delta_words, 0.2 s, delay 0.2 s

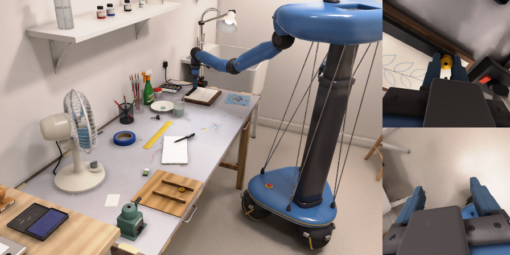R 956 799 2198, 10 90 42, 83 16 -54, 80. L 44 847 2130, 0 100 0, 4 0 100, 21. Base. Camera 1660, 1 48 87, 100 -2 0

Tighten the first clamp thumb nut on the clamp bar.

R right 0 L up 1 near 1 cw 54 close 21 B500500500
